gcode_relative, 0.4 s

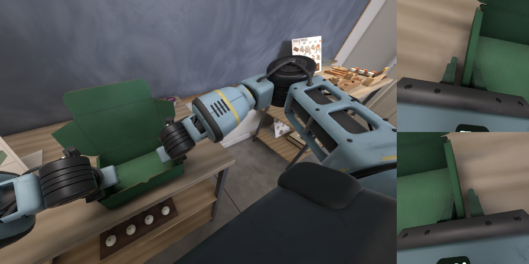R 509 -125 23, 52 -9 -85, 1 -99 11, 23. L 510 122 21, 50 8 -86, -1 -100 -10, 24. Base. Camera 184 -41 432, 64 -37 -68, -50 -87 0

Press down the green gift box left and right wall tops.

T1 G91 G1 X0.5 Y1.9 Z-6.5 A0.2 B0.1 C0.0 S21.9
T2 G91 G1 X0.1 Y-2.0 Z8.0 A0.0 B-0.1 C-0.2 S22.5
